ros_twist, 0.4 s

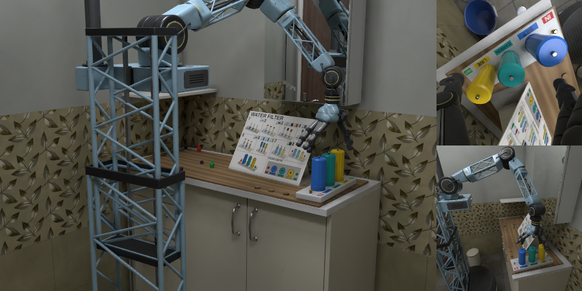R 608 -405 1057, 0 1 -100, -78 63 1, 152, tips 0 -91 176, 30 124 158, 0 90 179, -30 123 158. Base. Camera -1356 -1179 1493, 81 54 -20, 56 -83 0

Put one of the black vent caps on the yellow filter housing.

twist: {linear: {x: -0.007, y: 0.042, z: 0.031}, angular: {x: 0.00, y: 0.00, z: 0.15}}
gripper: {position: 0.141}
thumb: {thumb_x: 0.000, thumb_y: 0.028, thumb_z: 0.001}
index: {index_x: 0.000, index_y: 0.000, index_z: 0.000}
middle: {middle_x: 0.000, middle_y: -0.026, middle_z: 0.000}
ring: {ring_x: 0.000, ring_y: 0.000, ring_z: 0.000}
cmd_vel: {linear: {x: 0.000, y: 0.000}, angular: {z: 0.000}}
